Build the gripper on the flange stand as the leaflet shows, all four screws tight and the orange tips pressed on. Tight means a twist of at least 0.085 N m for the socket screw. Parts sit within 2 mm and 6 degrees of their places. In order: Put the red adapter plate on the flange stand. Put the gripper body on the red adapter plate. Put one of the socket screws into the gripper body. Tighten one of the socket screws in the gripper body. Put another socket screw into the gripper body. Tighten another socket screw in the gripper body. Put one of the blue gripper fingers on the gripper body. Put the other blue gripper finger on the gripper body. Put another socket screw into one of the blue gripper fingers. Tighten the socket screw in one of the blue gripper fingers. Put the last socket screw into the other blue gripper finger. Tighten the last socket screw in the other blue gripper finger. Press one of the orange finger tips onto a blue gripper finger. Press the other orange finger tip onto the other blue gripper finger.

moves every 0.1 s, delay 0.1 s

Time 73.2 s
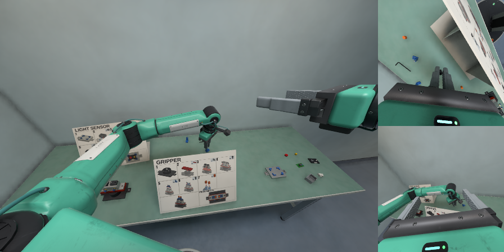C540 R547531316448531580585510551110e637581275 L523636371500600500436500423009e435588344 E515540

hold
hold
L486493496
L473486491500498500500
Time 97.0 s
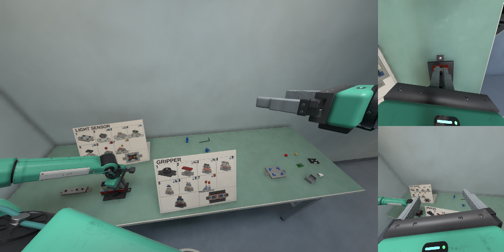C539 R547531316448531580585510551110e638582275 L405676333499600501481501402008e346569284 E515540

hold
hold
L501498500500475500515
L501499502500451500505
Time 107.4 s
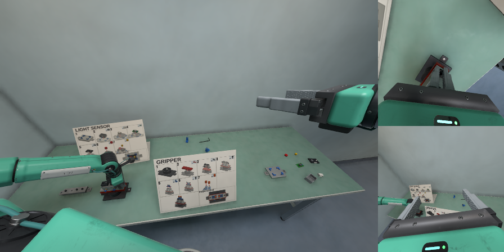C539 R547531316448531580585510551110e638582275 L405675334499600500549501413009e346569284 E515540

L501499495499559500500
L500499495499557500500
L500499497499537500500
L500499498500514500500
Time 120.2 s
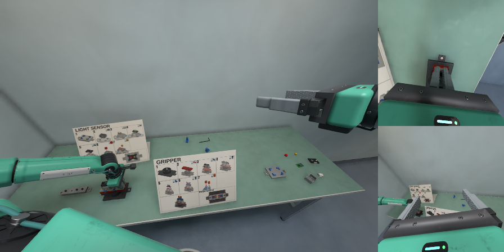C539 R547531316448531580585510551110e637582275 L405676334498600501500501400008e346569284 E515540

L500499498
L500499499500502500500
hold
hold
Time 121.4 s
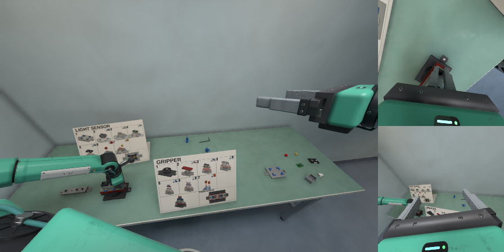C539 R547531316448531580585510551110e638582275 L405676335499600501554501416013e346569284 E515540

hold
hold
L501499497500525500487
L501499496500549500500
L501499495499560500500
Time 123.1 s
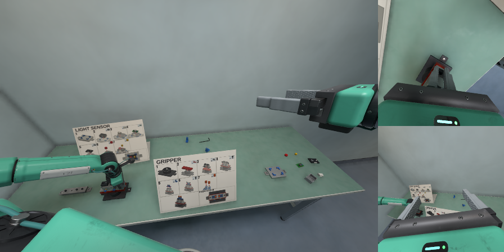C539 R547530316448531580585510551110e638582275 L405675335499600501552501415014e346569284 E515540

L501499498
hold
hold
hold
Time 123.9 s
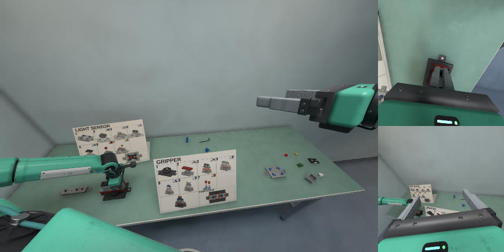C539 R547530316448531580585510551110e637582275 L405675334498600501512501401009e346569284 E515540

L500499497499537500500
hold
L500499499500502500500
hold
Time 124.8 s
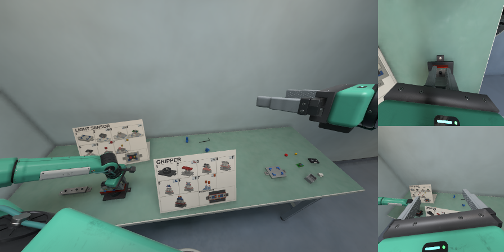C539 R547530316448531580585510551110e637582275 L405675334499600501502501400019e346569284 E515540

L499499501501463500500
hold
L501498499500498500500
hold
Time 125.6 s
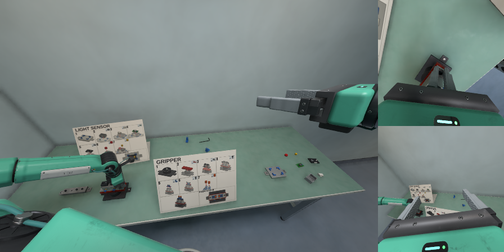C539 R547530316448531580585510551110e638582275 L405675335499600500551501414013e346569284 E515540

L501499495500561500500
L500499496499557500500
L500499497499537500500
L500499498
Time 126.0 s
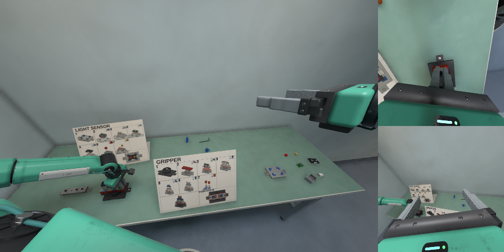C539 R547530316448531580585510551110e637582275 L405675333499600501473500404008e346569284 E515540

hold
hold
L500499500500475500514
L500499501501450500505e502502503
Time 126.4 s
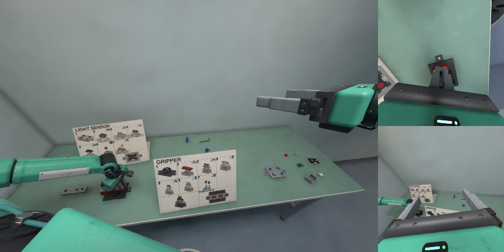C539 R547530316448531580585510551110e637582275 L405675333499600501471500404009e346569284 E515540

L501500502501439501500
L500499503501443501500
L500499501500464500500
L500499500500486500500
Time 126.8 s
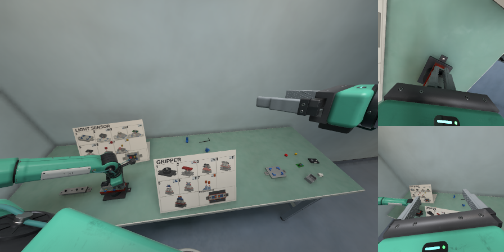C539 R547531316448531580585510551110e638582275 L405676335498600500550501413013e346570284 E515540

hold
L501499499501500500500
hold
hold
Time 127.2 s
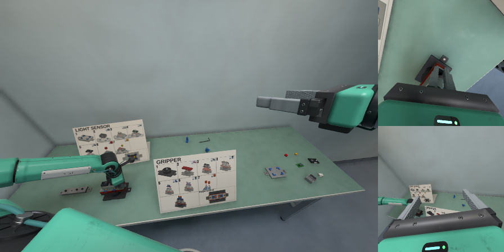C539 R547531316448531580585510551110e638582275 L405676335499600501554501416013e346570284 E515540

L501499497500525500487
L501499496499550500500
L501499495499561500500
L500499495499557500500
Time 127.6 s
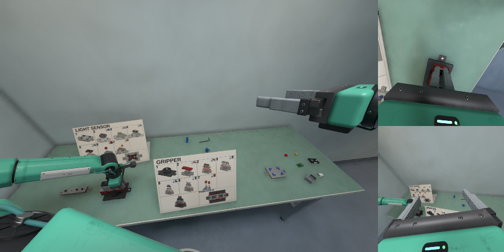C539 R547531316448531580585510551110e637582275 L405676334499600501511501401008e346569284 E515540

L500499497499536500500
L499499498500514500500
hold
L500499499
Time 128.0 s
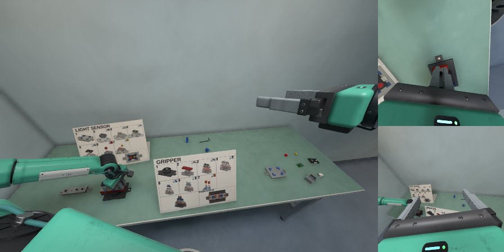C539 R547531316448531580585510551110e637582275 L405676333499600501468501405008e346569284 E515540

L500499499500496501514
L500498501500475501505
L501498502500452500500e501500504
L501499503501440500500
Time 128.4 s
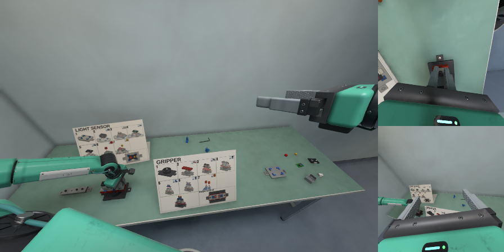C539 R547531316448531580585510551110e638582275 L405676334498600500491500400013e346569284 E515540

L500499503501442500500
L499499500501463500500
L500499499
L501499498500498500500
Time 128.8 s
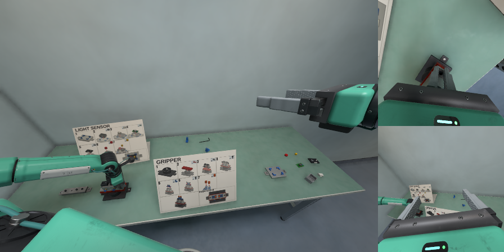C540 R547530316448531580585510551110e637582275 L405675335499600501554501416013e346569284 E515540

hold
hold
L501499498500525500486
L501499496500550500500
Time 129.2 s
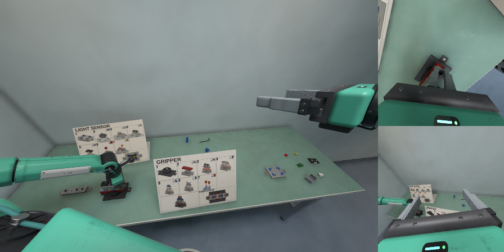C539 R547530316448531580585510551110e638581275 L405675335499600500552501415013e346569284 E515540

L501499495499561500500
L500499495499558500500
L500499496500537500500
L500499498500515500500
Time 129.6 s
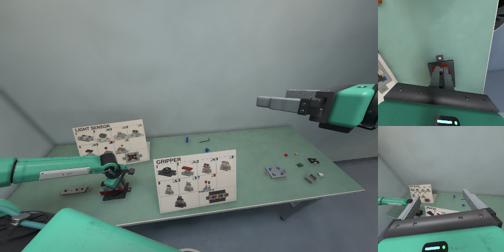C539 R547530316448531580585510551110e637582275 L405676333499600501473500404009e346569284 E515540

hold
hold
L501499501500474501514
L501499502501449501505
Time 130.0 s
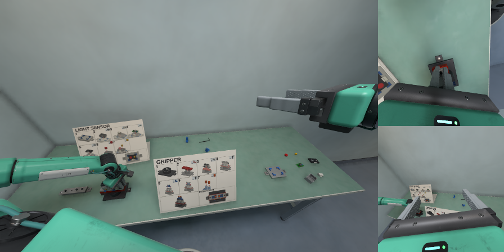C539 R547530316448531580585510551110e637582275 L405676333499600501471500404009e346568284 E515540

L500499502501439500500
L499499502501443500500
L499498501501463500500
hold
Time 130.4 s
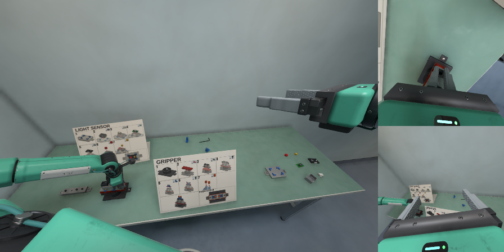C539 R547530316448531580585510551110e638582275 L405676335499600500550501413014e346569284 E515540

L501499499500498500500
L501499499500500500500
hold
hold
hold
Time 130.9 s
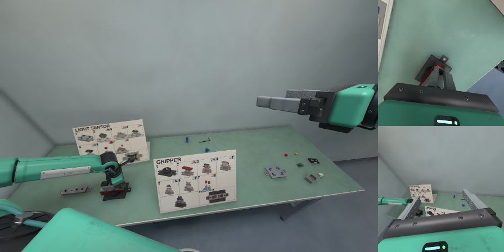C539 R547530316448531580585510551110e637582275 L405675335499600501555501416014e346569284 E515540

L501499497500525500486
L501499496499550500500
L501499495499561500500
L500499495499558500500
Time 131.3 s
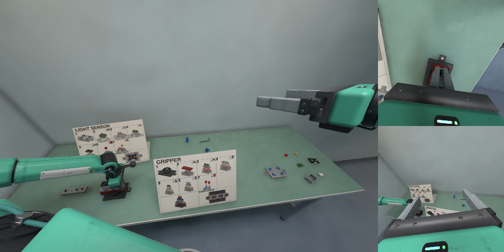C539 R547530316448531580585510551110e637582275 L405675334499600501512501401008e346569284 E515540

L500499496500537500500
L500499498500514500500
hold
hold
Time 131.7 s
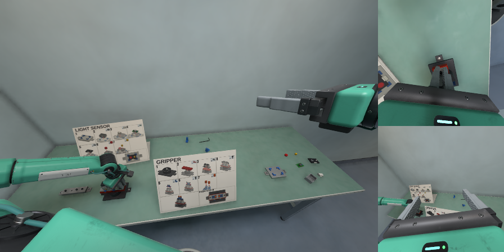C539 R547530316448531580585510551110e637582275 L405675333499600501468501405008e346569283 E515540

L500499500500475500514
L500499501500450500505e501499504
L500499502501439500500
L500499503501443501500
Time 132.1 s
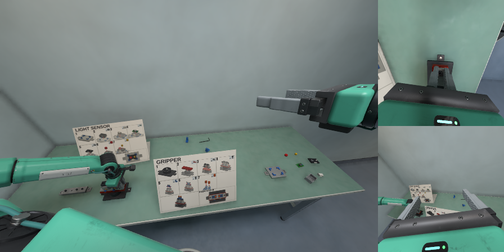C539 R547530316448531580585510551110e638582275 L405675334499600500513501401013e346569284 E515540

L500499501500463500500
hold
hold
L501499498
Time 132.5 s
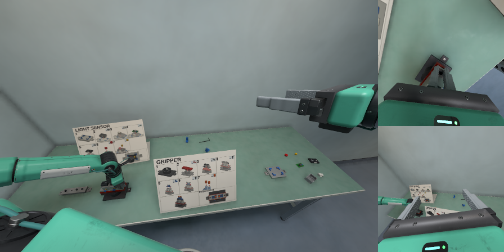C539 R547531316448531580585510551110e638582275 L405675335499600500554501416013e346569284 E515540

hold
hold
hold
L501499498500524500487
L501499496500549500500
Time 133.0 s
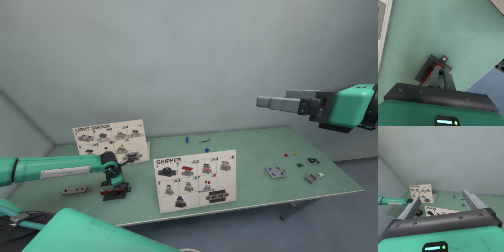C539 R547531316448531580585510551110e638582275 L405675334499600500551501414013e346569284 E515540

L501499495500561500500
L501499495499557501500
L500499496499536501500
L500499498500514500500
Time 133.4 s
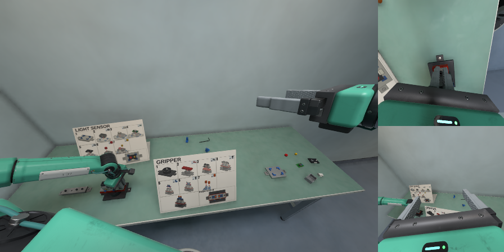C539 R547531316448531580585510551110e638582275 L405676333498600501474500404008e346568284 E515540

hold
hold
L501499500500475500514
L501499502500450500505
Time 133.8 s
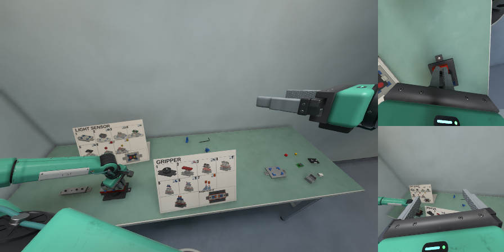C539 R547531316448531580585510551110e637582275 L405676333499600501472501404008e346568284 E515540

L500499502501439500500
L499499502501443500500
L500499501501463500500
hold
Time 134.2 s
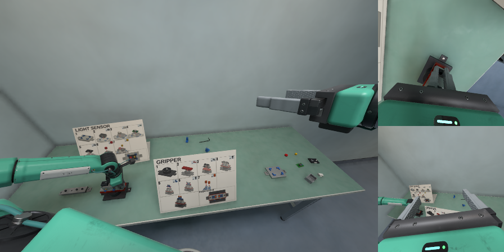C539 R547531316448531580585510551110e638582275 L405676334499600501550501414013e346569284 E515540

hold
hold
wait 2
L501498497500525500487
L501498496499549500500
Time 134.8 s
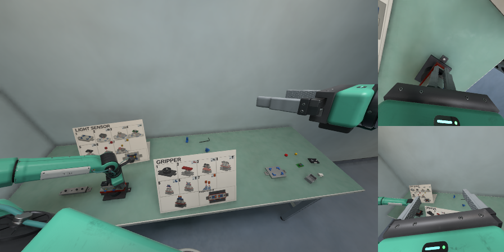C539 R547531316448531580585510551110e638582275 L405676335499600501554501416013e346569284 E515540

L501499495499560500500
L500499496499557500500
L500499497500537500500
L500499498500514500500
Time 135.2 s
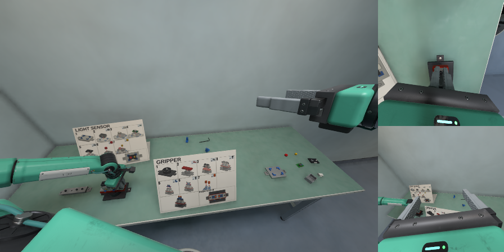C539 R547531316448531580585510551110e637582275 L405675333499600501481500402009e346569284 E515540

hold
hold
L501499500500475501514
L501499502500451501505
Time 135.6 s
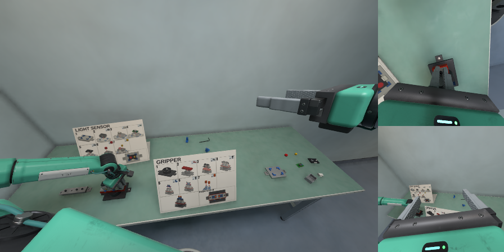C539 R547531316448531580585510551110e637582275 L405675333499600501469501405009e346569284 E515540

L500499502501440500500
L499499502501443500500e501499503
L499499501501463500500
L500498501501485500500
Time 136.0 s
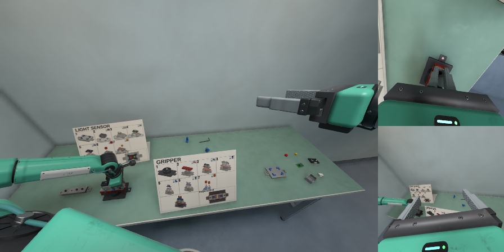C539 R547531316448531580585510551110e638582275 L405676334499600500543501410014e346569284 E515540

hold
hold
hold
hold
L501499497500525500486
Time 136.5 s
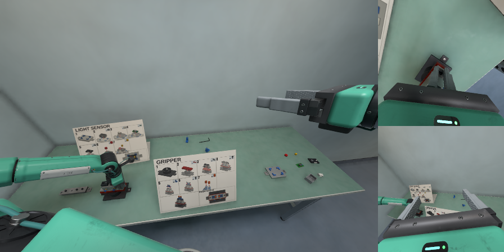C539 R547531316448531580585510551110e638582275 L405676335499600501555501416014e346569284 E515540

L502499496499550500500
L501499495499561500500
L501499496499558500500
L500499496500537500500
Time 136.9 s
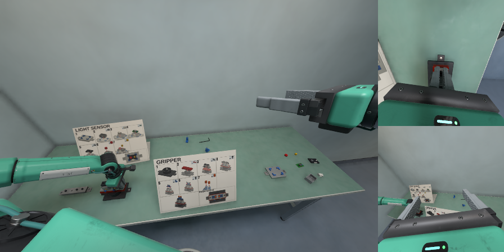C539 R547531316448531580585510551110e638582275 L405676333499600501490501400008e346569284 E515540

L500499498500515500500
hold
L501499499
L501499499500495500514
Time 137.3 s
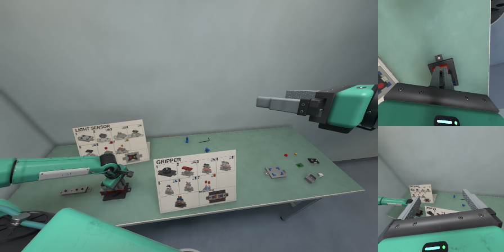C539 R547531316448531580585510551110e637582275 L405676333499600501468500405008e346568284 E515540

L501499500500475500505
L501499502501452500500
L500499503501440500500
L499499502501442500500
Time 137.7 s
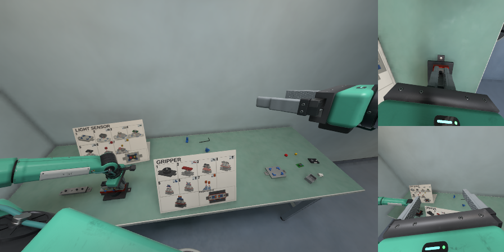C539 R547531316448531580585510551110e638582275 L405676334499600501513501401013e346569284 E515540

L499499501501463500500
L500499499
L501499499500498500500
hold
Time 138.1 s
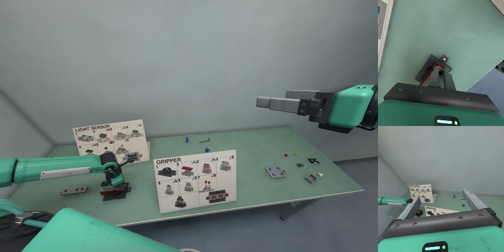C539 R547531316448531580585510551110e638582275 L405676335499600501555501416013e346569284 E515540

hold
L501499497500525500487
L501499496499550500500
L501499495499561500500
L500499495500558500500
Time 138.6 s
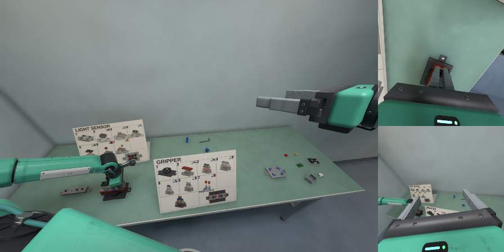C539 R547531316448531580585510551110e638582275 L405676334499600501523501403008e346569284 E515540

L500499496500537500500
L500499498500514501500
hold
hold
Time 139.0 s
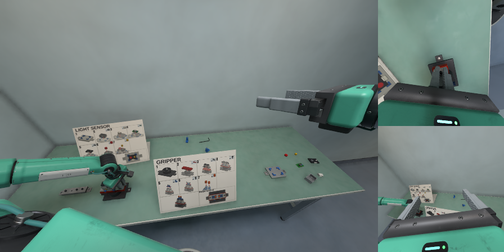C539 R547531316448531580585510551110e637582275 L405676333499600501468501405008e346569284 E515540

L501499500500475500514
L501499502500450500505
L500499503501439500500e502500505
L499499502501443500500
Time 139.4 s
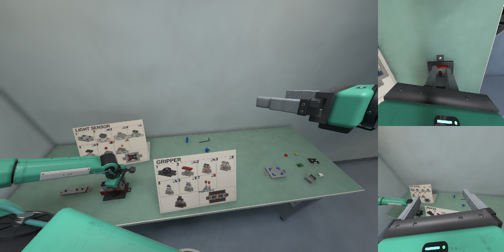C539 R547531316448531580585510551110e638582275 L405676334499600500502500400016e346570284 E515540

L499499501501463500500
hold
hold
L500499499500500500500
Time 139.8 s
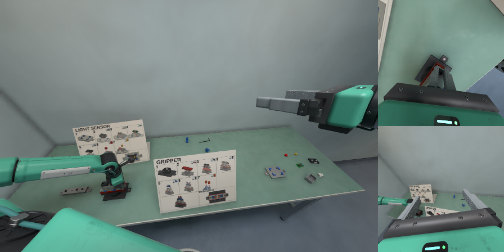C539 R547531316448531580585510551110e638582275 L405676334499600501554501416013e346569284 E515540

hold
hold
L501499497500525500486
L502499496500550500500
L501499495499561500500
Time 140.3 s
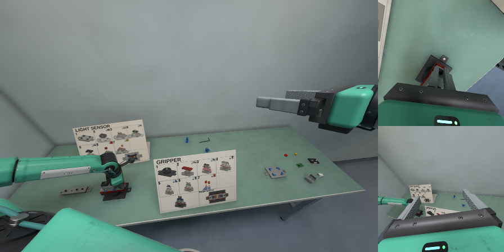C539 R547531316448531580585510551110e638582275 L405676334499600501543501410009e346569284 E515540

L501499495499557500500
L500499496500537500500
hold
hold
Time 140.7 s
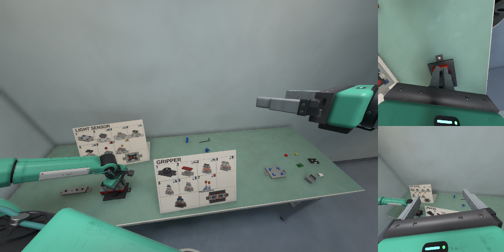C539 R547531316448531580585510551110e638582275 L405676333499600501470501404009e346568284 E515540

hold
L501498501500475501514
L501498503500451501505
L501498503501439500500
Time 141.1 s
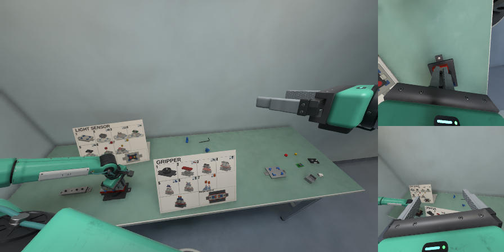C539 R547531316448531580585510551110e638582275 L405676333499600501481501402009e346569284 E515540

L500499502501443500500
L499499501501463500500
L500499500
hold
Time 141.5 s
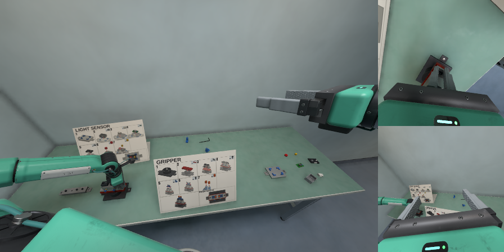C539 R547531316448531580585510551110e638582275 L405676335499600500552501415014e346569284 E515540

L501499499500500500500
hold
hold
L501499497500525500486
L502499495500550500500
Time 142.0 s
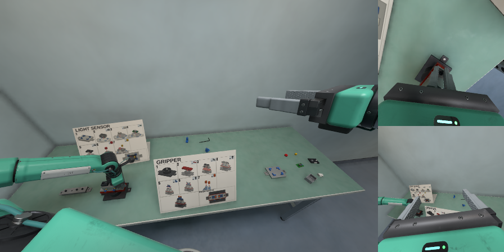C539 R547531316448531580585510551110e638582275 L405676335499600501552501414014e346569284 E515540

L501499495499561500500
L500499495499557500500
L500499497500537500500
L500498498500514500500
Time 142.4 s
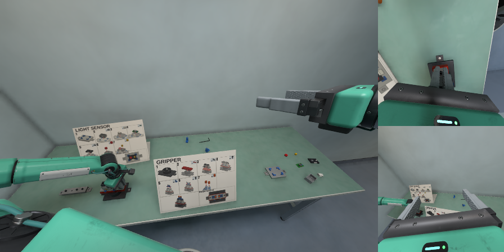C539 R547531316448531580585510551110e638582275 L405676333499600501474501404008e346569284 E515540

hold
hold
hold
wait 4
L501498500500476501514
